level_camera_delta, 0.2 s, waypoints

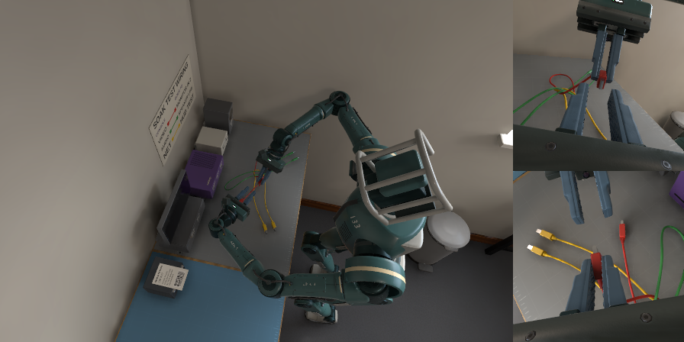R 61 1139 699, -38 78 -50, -80 0 60, 10. L 13 1138 643, 59 6 81, 81 1 -59, 24. Base. Camera 1271, 3 84 55, 100 -4 0

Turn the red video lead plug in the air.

R500500500500500500490 L505502505
